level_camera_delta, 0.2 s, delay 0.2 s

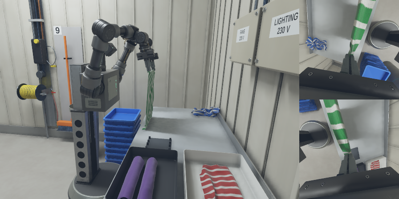R -3 126 1281, 22 97 -3, 96 -22 -15, 2. L 34 149 1536, 22 97 -3, -96 22 15, 3. Base. Camera 558, 0 25 97, 100 -1 0

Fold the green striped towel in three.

R554550492499500495498 L554549493498500495497 B500500500
